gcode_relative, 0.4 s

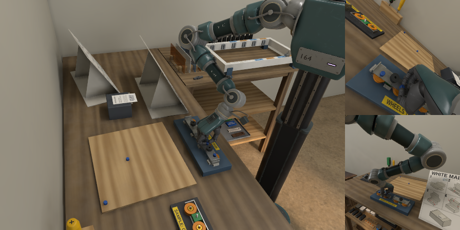R 285 -231 43, 0 0 -100, 87 -49 -1, 1, tips 18 35 106, 19 57 108, 6 44 70, -10 40 62, -21 40 55. Base. Camera 968 119 754, -63 -49 -60, -64 77 4

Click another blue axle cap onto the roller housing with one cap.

G91 G1 X-2.6 Y-2.1 Z-9.7 A0.0 B0.0 C0.0 S0.0
M100 (middle) 0.1 0.1 -3.1
M100 (ring) 0.1 0.4 -2.8
M100 (little) -0.4 0.3 -2.3
